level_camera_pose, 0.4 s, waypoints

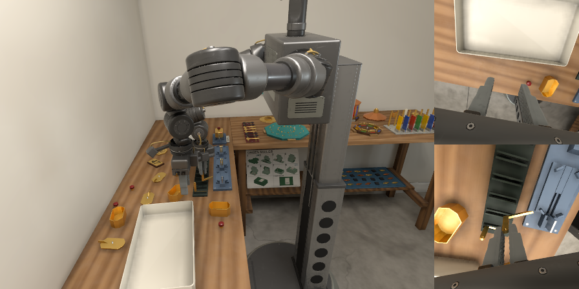R -95 662 1090, 0 100 0, 89 0 46, 9. L -118 478 704, -1 100 0, 1 0 100, 40. Base. Camera 762, -2 43 90, 100 4 0
R476665523500600500589500546009 L470620426499600500501500600040 B500500500

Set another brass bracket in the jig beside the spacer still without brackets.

R490665526500600500540500591000
